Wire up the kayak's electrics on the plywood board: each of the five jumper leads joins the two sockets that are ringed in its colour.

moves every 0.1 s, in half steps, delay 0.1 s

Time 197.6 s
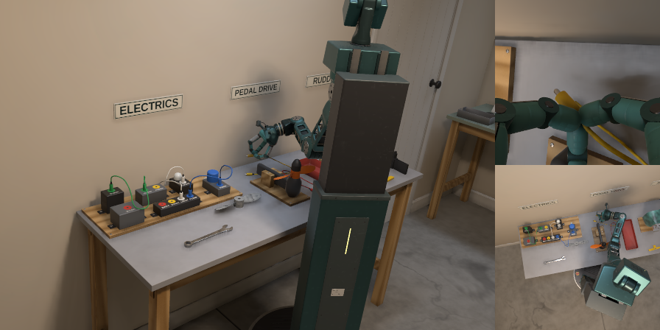C524 R532719777444582494579556524001t500494633i509505637m491505637e592687719

R579420512524506495500
R574418512526510495500
R565414508530512492500i492495494m508495494
R558410504531514491500t500501500
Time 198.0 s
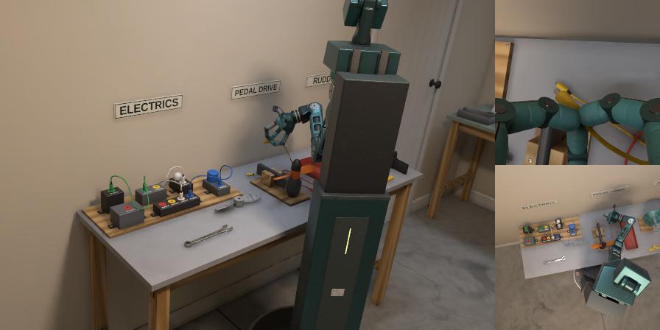C524 R549701780446583513582549529001t500494634i509505637m491505637e598689717

R550404502531516491500
R544402500533518492500
R539400500534520490500
R533400499535522493500
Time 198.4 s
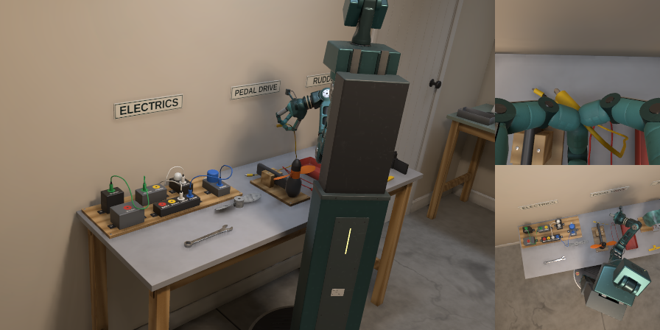C524 R559683781454581536588537530001t500494634i509505637m491505637e600689717

R529398498534522494500
R525396496533522496500
R520396498532520498500
R517394499530518501500
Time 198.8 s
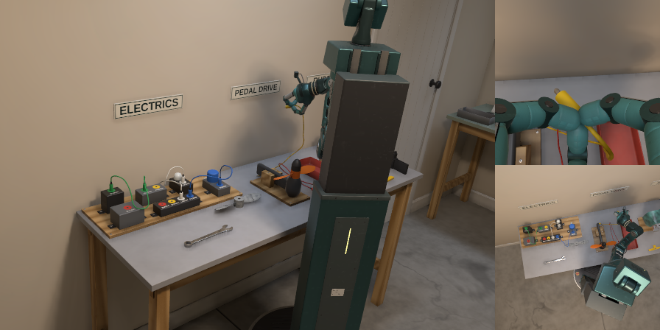C524 R566661781466570562594526522001t500494634i509505637m491505637e601685722

R513392498523510504500
R509388501517500503500
R504388500515498502500
R500388500514500504500
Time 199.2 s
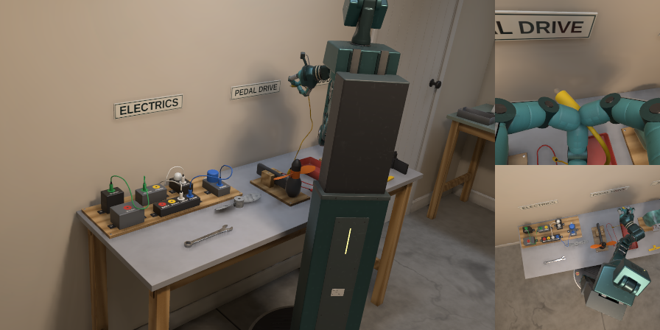C524 R569637781470557576595524520001t500494634i509505637m491505637e603674736

R489390498515504506500
R473396498514508511500
R445416495509508517500
R420438494502506524500
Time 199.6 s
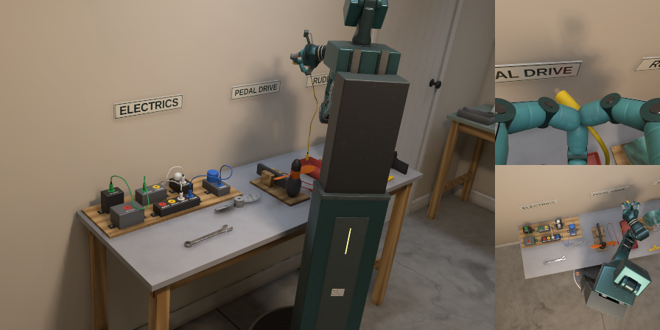C524 R566611781470546583594528519001t500494634i509505637m491505637e597652752

R403468491497504528500
R394490486492502530500
R391500480483494525500
R394498474478488517500
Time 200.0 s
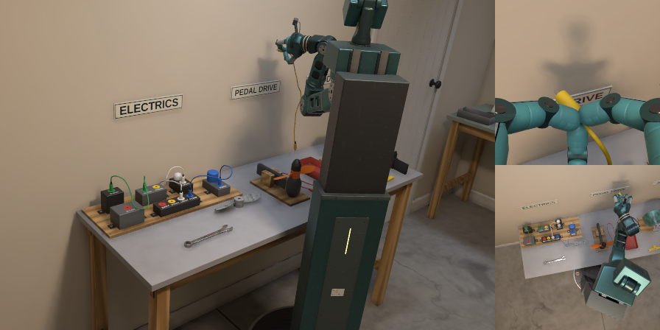C524 R547605779463543582588545515001t500494634i509505637m491505637e580652750

R397498469478484510500
R398498465477482507500
R398498460476482505500
R401498455477482503500
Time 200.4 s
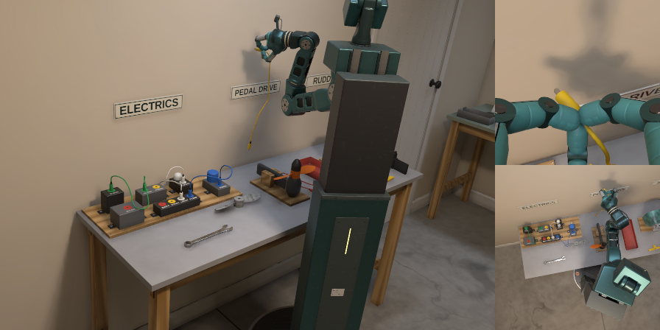C524 R524605772451552570582556515001t500494634i509505637m491505637e562649744

R413498458481484500500
R426498463484486500500
R445498472487488499500
R461500479491492499500
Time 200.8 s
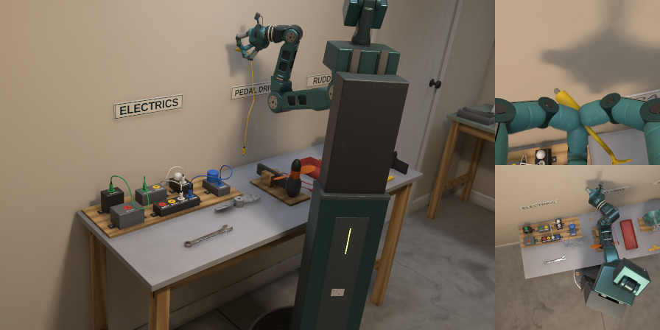C524 R504605763443562555580558516001t500494634i509505637m491505637e549645737

R479500488496496500500
hold
hold
hold
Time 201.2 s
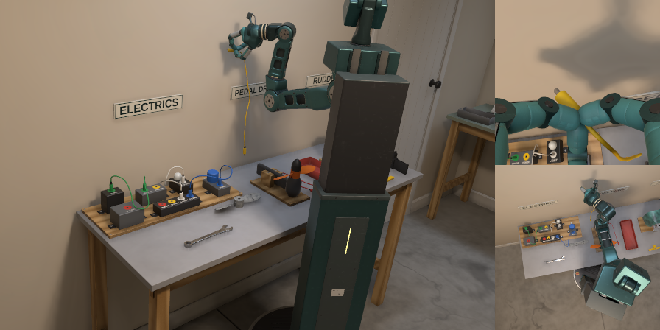C524 R499605760442565550579559516001t500494634i509505637m491505637e546644735

hold
hold
R502500501
hold
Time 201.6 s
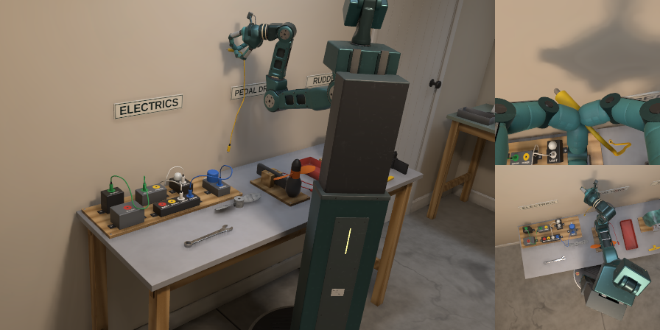C524 R499605760442564550579559517001t500494634i509505637m491505637e546644735

hold
hold
hold
hold
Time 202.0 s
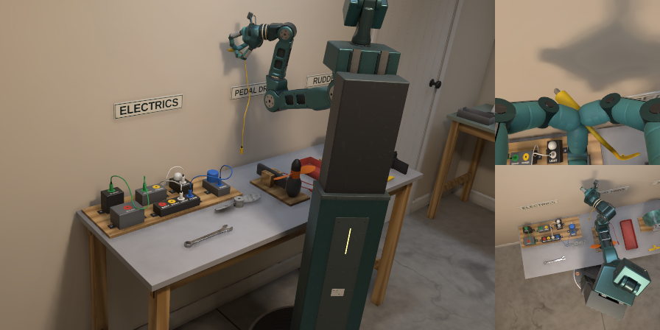C524 R499605760442564550579559517001t500494634i509505637m491505637e546644735

hold
B498500502
B490500510
B477500523
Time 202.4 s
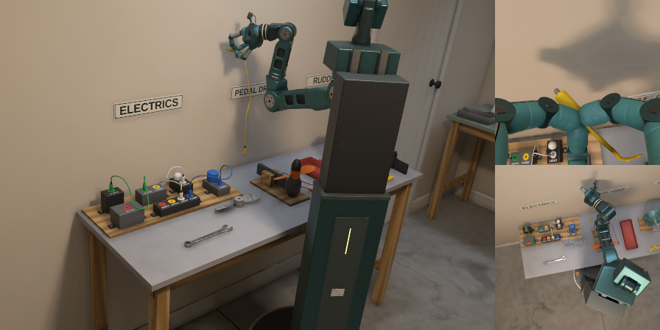C524 R499605760442564550579559517001t500494634i509505637m491505637e546644735

R499496490 B463499537
B452498549
B444497557
R502496489 B440497561
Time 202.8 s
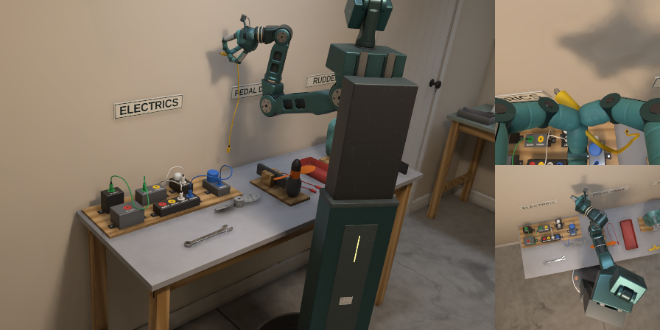C524 R491605736437565543577559524001t500494634i509505637m491505637e541644715

B437496562
R504500505500498500500 B439496561
B445497554
R502498501500500500500 B453498545
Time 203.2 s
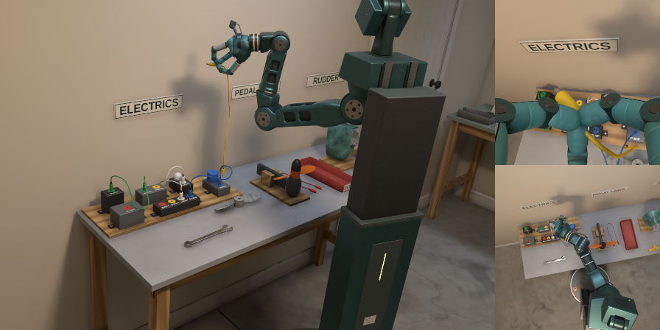C524 R484605686430564531571559539001t500494634i509505637m491505637e537644676

R500500507 B463498535
B476499524
B490499510
R496504514 B504499507
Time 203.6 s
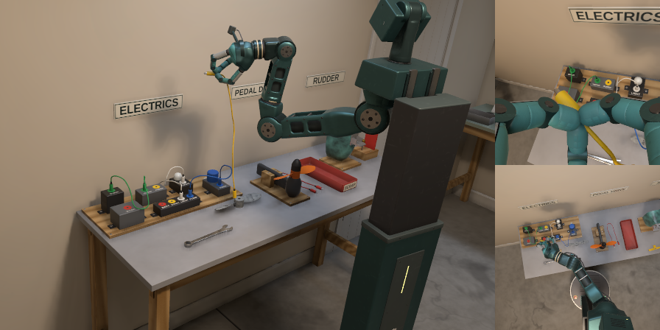C524 R486604656427564523566558547001t500494634i509505637m491505637e538644653

B516500518
R495504509 B527500536
B537501551
R495502497 B546502562
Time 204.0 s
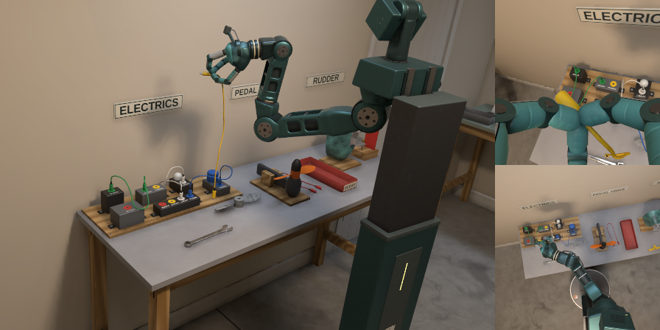C524 R480604656426564519564559550001t500494634i509505637m491505637e533644654

R494502499 B553503569
B557504574
B558504576
R498500499 B557504574
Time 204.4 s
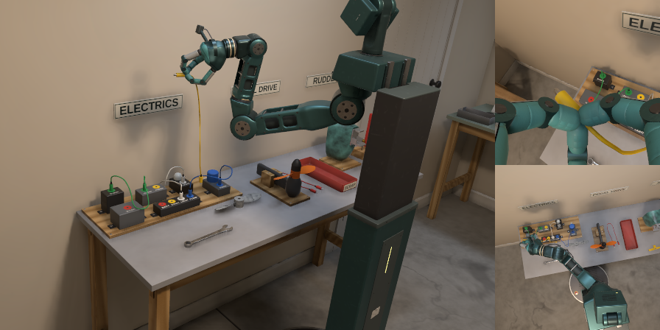C524 R459604644424564504553559561001t500494634i509505637m491505637e511644653

B555504570
B549503564
B541503552
B532502540
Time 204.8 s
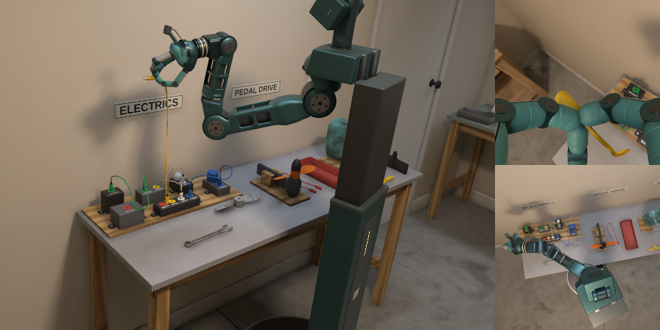C524 R439605629425565488539559571001t500494634i509505637m491505637e489644648

R507496500 B521501525
B509501510
R508496502
hold
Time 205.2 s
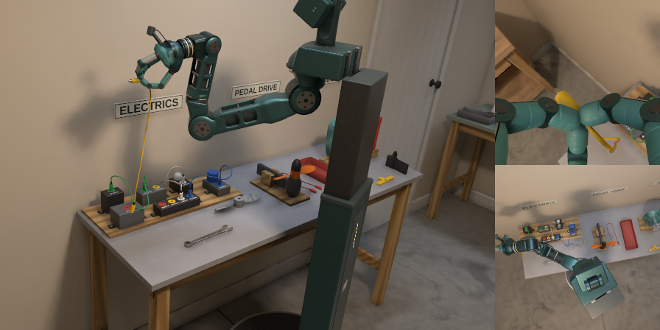C524 R431605621426565482533559574001t500494634i509505637m491505637e480644644

hold
hold
hold
B500500500
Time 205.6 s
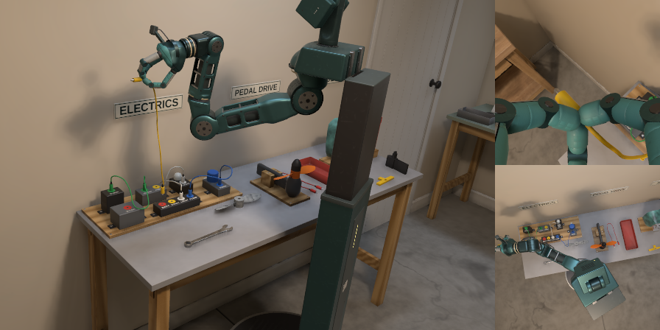C524 R433604621426564482533559574001t500494634i509505637m491505637e480644645

R501498491500498500500
R500498481499496497500
R497500470500494496500
R492504463500492496500
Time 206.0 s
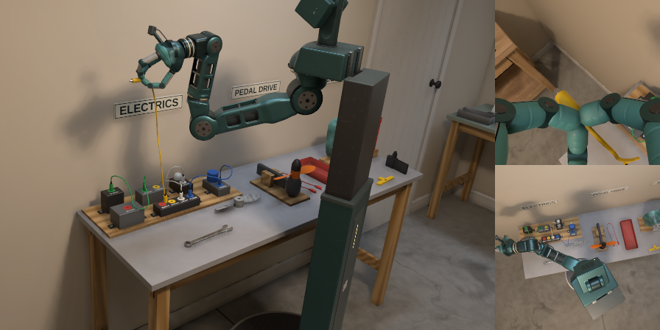C524 R432604620426565481532559574001t500494634i509505637m491505637e480643644

R491506453500492493500
R490510443499490490500
R489520436501488487500
R490532434502488485500
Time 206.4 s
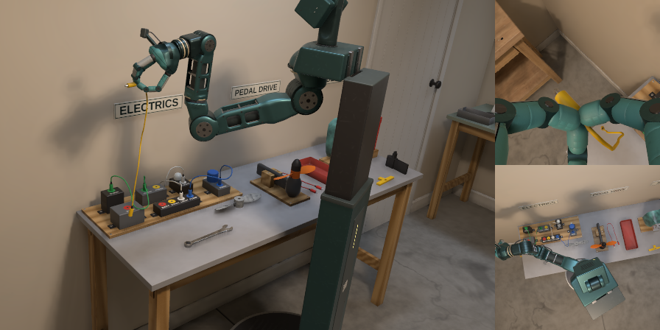C524 R430606610432569476531557576001t500494634i509505637m491505637e480642638

R489554440504490481500
R489576452506494478500
R494592471507498476500
R497598489509500477500
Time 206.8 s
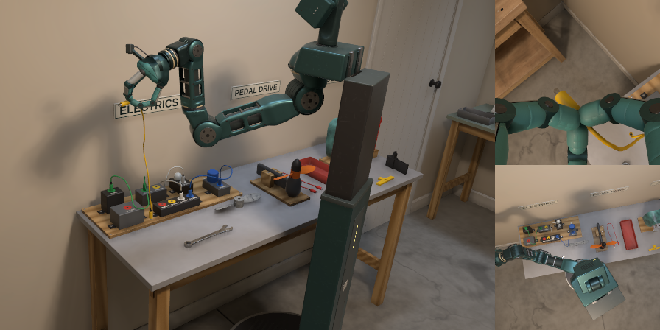C524 R428620596446580475534548581001t500494634i509505637m491505637e484647630

R501598503511500478500
R503598511511502478500
R510592527509506480500
R516586544509508485500
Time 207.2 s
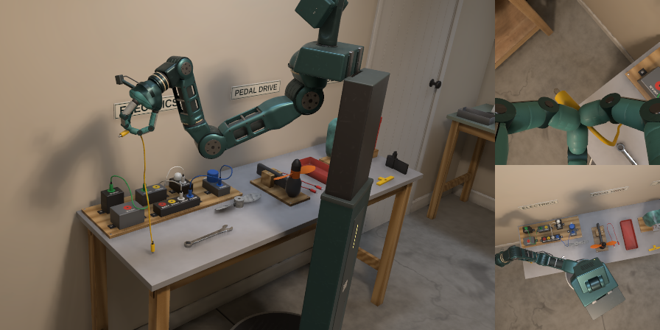C524 R429642597460590482542536583001t500494634i509505637m491505637e489657631

R519582553510508487500
R521580559510510487500
R523576563510512487500
R524572565510512487500
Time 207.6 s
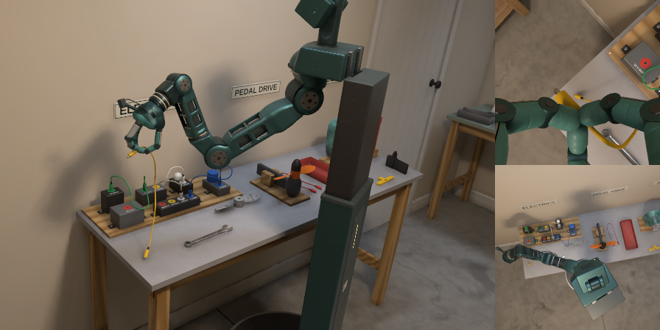C524 R433660609468594491551526582001t500494634i509505637m491505637e495668637

R524566570510514487500
R525562575509516489500
R526556581508518491500
R529548585510518492500
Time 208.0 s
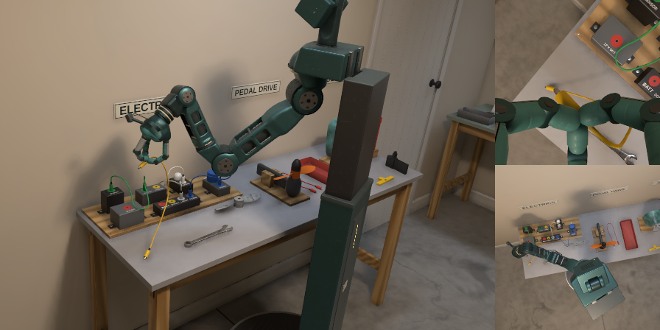C524 R439674625475597500561516578001t500494634i509505637m491505637e502677645

R529544585509520493500
R528542586507522492500
R528542586505522491500
R529540589506522490500
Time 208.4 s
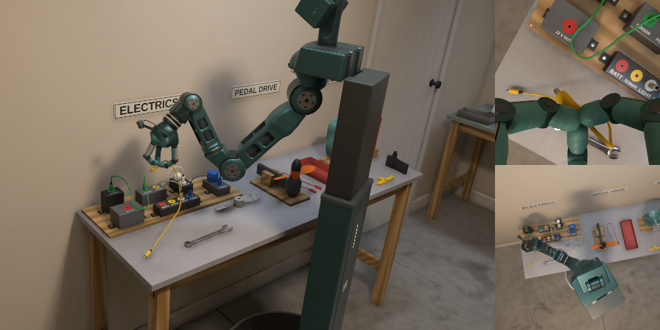C524 R444683641480598508572509569001t500494634i509505637m491505637e507681650

R529540589507524488500
R528542586505524487500
R526550581504522481500
R522558573503520476500
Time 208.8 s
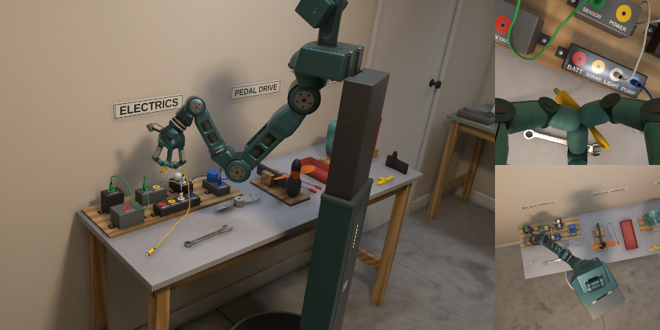C524 R451693663492599514584499554001t500494634i509505637m491505637e514686659

R516572559499516469500
R509582543498512464500
R505574524497506470500
R501562510498502480500
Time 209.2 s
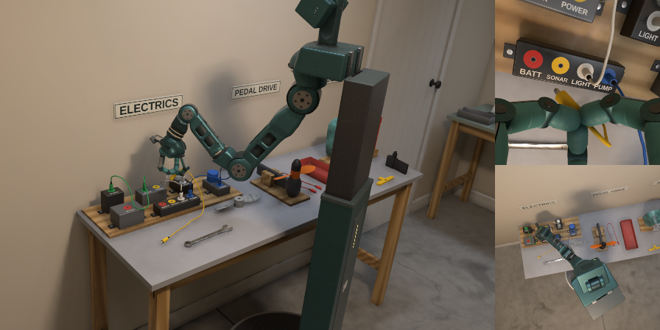C524 R455707674514598514587481545001t500494634i509505637m491505637e514686662

R501546503
R500532500
R500518500500500500500
hold
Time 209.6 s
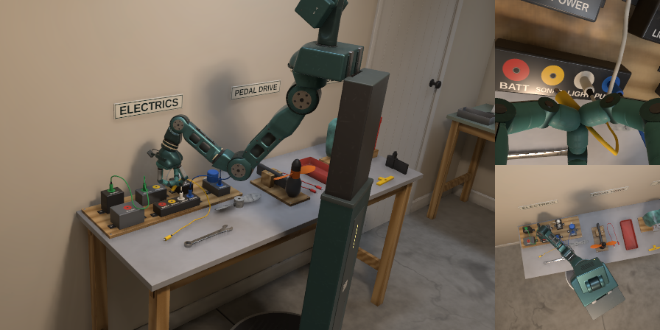C524 R456718675524596512585473545001t500494634i509505637m491505637e515686662

hold
hold
hold
hold
R501500498
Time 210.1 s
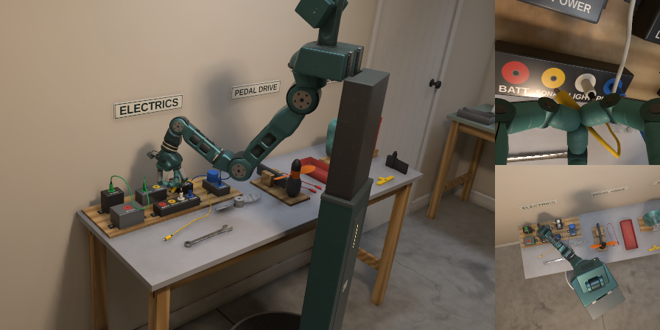C524 R455718675524596512585473545001t500494634i509505637m491505637e515686662

hold
R499498497
hold
hold
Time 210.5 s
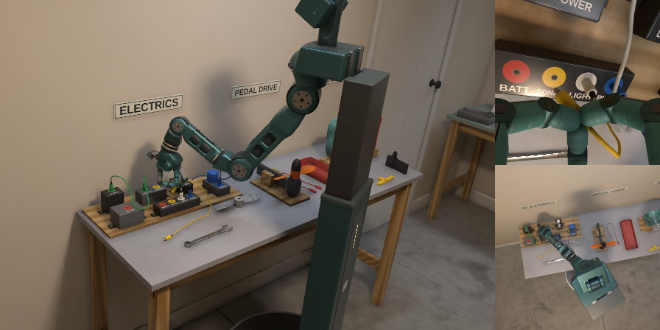C524 R455718674524596512585473545001t500494634i509505637m491505637e515686662

hold
R495520504t500503498i489494492m511494492
R490536508t500504498i488493491m512493491
R497532505
R505520499i488493490m512493490
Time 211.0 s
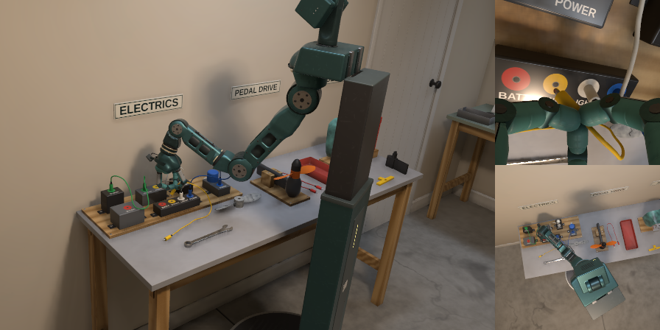C524 R455722675524596512585473545001t500494634i509505637m491505637e515686662

R509512496t500504497
R508508495
R507508497
R504510498
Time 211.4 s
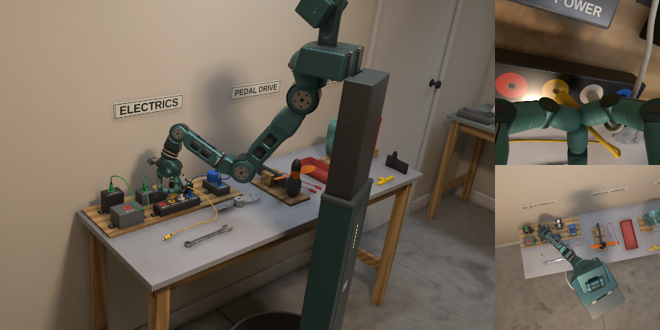C524 R456725675524596512585473545001t500494634i509505638m491505638e517688662

R501510498
R498510496499500502500
R493506496497500505500
R490504494494500510500t500504498
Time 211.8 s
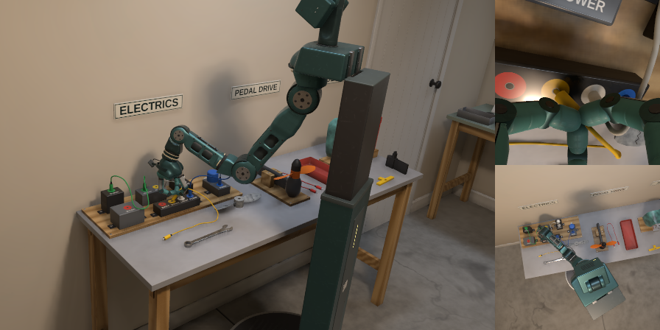C524 R456727674523597512586474545001t500494633i509505637m491505637e519688661

R490502494493500512500
R490502494493500512500
R488502493493500512500
R490504494494500515500
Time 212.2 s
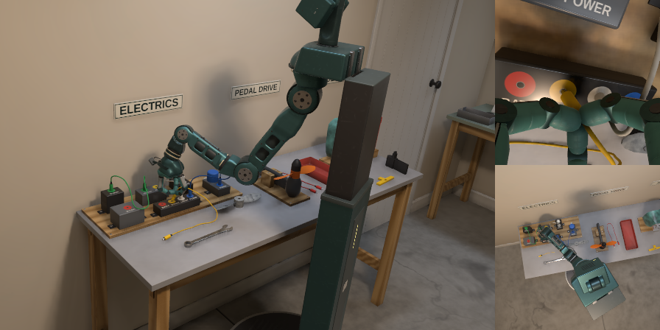C524 R455726674515598508587483545001t500494634i509505637m491505637e521690662

R489504496494500515500
R490504497493500512500
R490504497493500512500
R491504495493500512500
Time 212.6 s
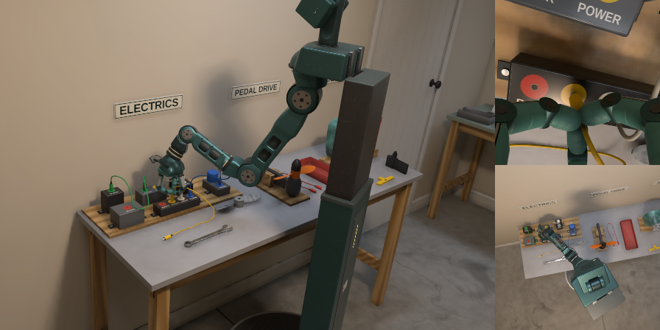C524 R452726672505600503589495546002t500494634i509505637m491505637e525691662

R493504496495500509500
hold
hold
hold
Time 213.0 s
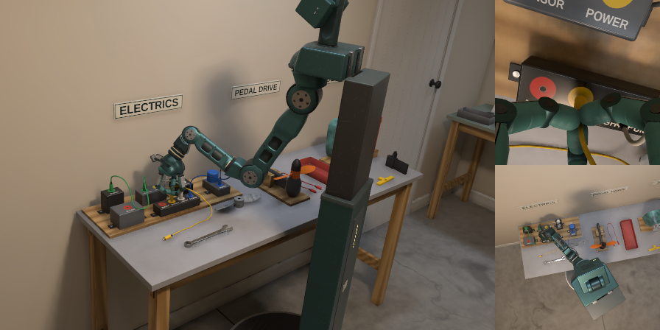C524 R451726672500600500589500546002t500494635i509505637m491505637e526692662

hold
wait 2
R500506500
R500510500t500507495i485491488m515491488
R500514500i484491487m516491487
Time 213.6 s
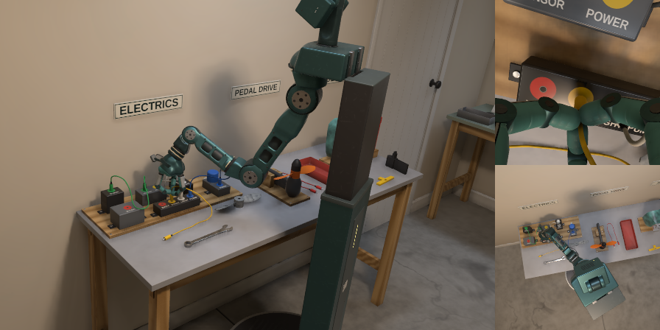C524 R451726672500600500589500546002t500494635i509505637m491505637e526692662

R501518498t500507494
R501522498
R498524499
R498522499
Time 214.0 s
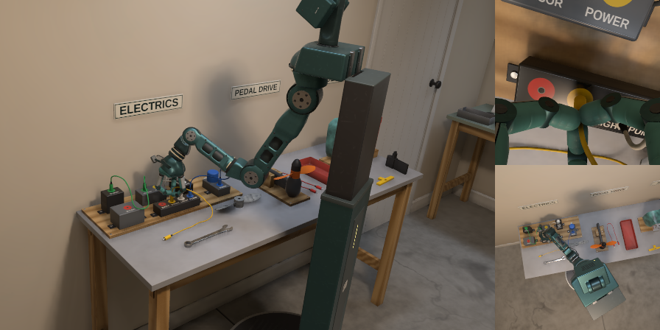C524 R452727672499600500589500546002t500494634i509505637m491505637e527692662

R498526499
R498528499
hold
hold
